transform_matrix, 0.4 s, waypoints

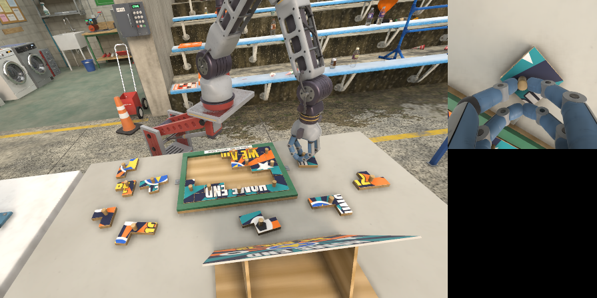R 754 -147 838, 0 0 -100, 98 -21 0, 8, tips 19 -12 146, 18 13 146, -18 6 143, -18 -6 143. Base. Camera 872 -768 1335, -48 63 -61, 83 55 -8
matrix: 0.214 0.977 -0.004 0.754 0.977 -0.214 -0.001 -0.147 -0.002 -0.004 -1.000 0.838; gripper: 0.008; thumb: 0.019 -0.012 0.146; index: 0.018 0.013 0.146; middle: -0.018 0.006 0.143; ring: -0.018 -0.006 0.143
base: 0.000 0.000 0.000

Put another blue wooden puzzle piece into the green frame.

matrix: 0.196 0.981 -0.004 0.747 0.981 -0.196 -0.002 -0.160 -0.002 -0.004 -1.000 0.885; gripper: 0.000; thumb: 0.019 -0.002 0.142; index: 0.018 -0.002 0.139; middle: -0.018 -0.002 0.140; ring: -0.018 0.002 0.140
